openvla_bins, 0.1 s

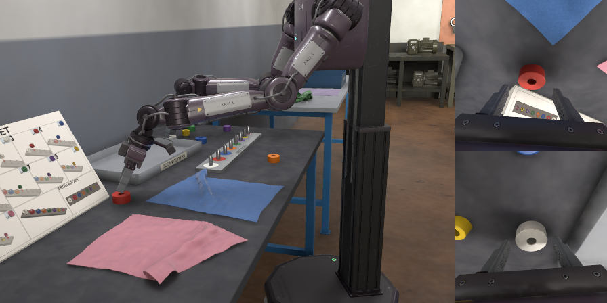R -245 -76 1899, -30 89 34, -22 28 -93, 71. L -298 89 1261, -43 88 18, 17 27 -95, 73. Base. Camera 1280, -3 -96 -28

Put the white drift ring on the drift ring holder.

128 131 129 128 128 128 164 128 128 128 128 128 128 169 128 128 128
